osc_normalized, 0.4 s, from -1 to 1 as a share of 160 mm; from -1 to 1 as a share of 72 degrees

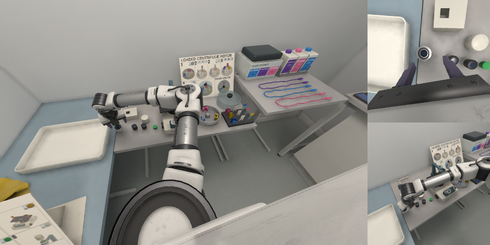R 795 197 884, 32 9 -94, 23 -97 -2, 69. Base. Head -17 50. Camera 243 -23 1449, 61 -19 -77, -30 -95 0

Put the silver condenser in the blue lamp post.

[0.033, 0.089, -0.127, -0.001, -0.016, 0.009, -0.26, 0.000, 0.000, 0.000, 0.000, 0.000]
